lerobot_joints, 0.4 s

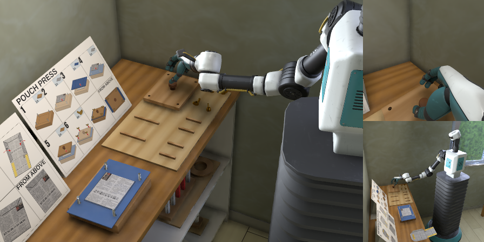R joints 16 24 62 -24 -34 99, 566 -517 886, 59 2 -80, 30 -93 20, 49, tips 15 15 124, 24 79 126, 6 79 125, -10 40 66, -21 39 60. Torso joints 442. Base. Camera 190 1072 2001, 16 -76 -63, -98 -20 -1
{"j1.pos": 15.9, "j2.pos": 23.7, "j3.pos": 61.8, "j4.pos": -24.4, "j5.pos": -34.1, "j6.pos": 98.9, "grip.pos": 51, "thumb_x.pos": 15.0, "thumb_y.pos": 14.9, "thumb_z.pos": 124.4, "index_x.pos": 23.8, "index_y.pos": 78.9, "index_z.pos": 125.6, "middle_x.pos": 6.0, "middle_y.pos": 79.3, "middle_z.pos": 125.3, "ring_x.pos": -9.9, "ring_y.pos": 40.4, "ring_z.pos": 66.1, "little_x.pos": -21.0, "little_y.pos": 38.8, "little_z.pos": 59.5, "t1.pos": 442.0, "forward.pos": 0.0, "left.pos": 0.0, "turn_left.pos": 0.0}

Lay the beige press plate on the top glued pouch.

{"j1.pos": 15.4, "j2.pos": 25.0, "j3.pos": 60.4, "j4.pos": -23.6, "j5.pos": -32.7, "j6.pos": 103.2, "grip.pos": 52, "thumb_x.pos": 15.0, "thumb_y.pos": 13.9, "thumb_z.pos": 124.4, "index_x.pos": 23.8, "index_y.pos": 78.5, "index_z.pos": 125.6, "middle_x.pos": 6.0, "middle_y.pos": 79.3, "middle_z.pos": 125.2, "ring_x.pos": -10.0, "ring_y.pos": 40.6, "ring_z.pos": 66.3, "little_x.pos": -20.5, "little_y.pos": 38.9, "little_z.pos": 59.1, "t1.pos": 442.1, "forward.pos": 0.0, "left.pos": 0.0, "turn_left.pos": 0.0}
